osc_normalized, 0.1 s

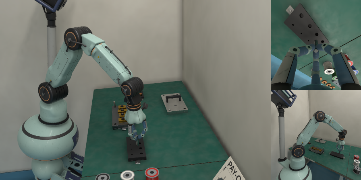R 386 -307 98, 0 1 -100, 38 -92 0, 6, tips 0 -10 146, 9 5 145, -10 6 146. Base. Camera 369 -1341 817, 2 91 -42, 100 -6 -7

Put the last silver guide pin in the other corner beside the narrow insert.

[-0.057, 0.125, 0.005, 0.000, 0.000, 0.000, 0.91, 0.000, 0.000, 0.000, 0.000, 0.000, 0.000, 0.000, 0.000, 0.000, 0.000, 0.000, 0.000]
